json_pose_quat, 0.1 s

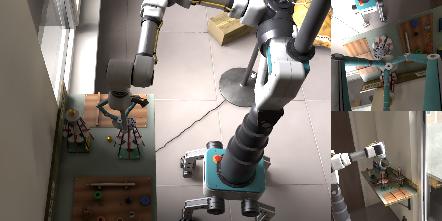R 536 127 231, 1 1 -100, 67 74 1, 17, tips 0 -10 166, 15 9 167, -15 8 167. Base. Camera 421 857 1493, -3 -53 -84, -100 -5 6
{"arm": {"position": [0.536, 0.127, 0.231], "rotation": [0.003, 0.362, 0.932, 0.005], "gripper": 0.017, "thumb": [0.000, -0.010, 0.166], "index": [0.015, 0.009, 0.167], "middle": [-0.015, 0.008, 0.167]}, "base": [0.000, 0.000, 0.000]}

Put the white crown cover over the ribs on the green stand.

{"arm": {"position": [0.513, 0.108, 0.236], "rotation": [-0.003, 0.244, 0.970, 0.002], "gripper": 0.002, "thumb": [0.000, -0.008, 0.164], "index": [0.008, 0.006, 0.164], "middle": [-0.008, 0.005, 0.163]}}
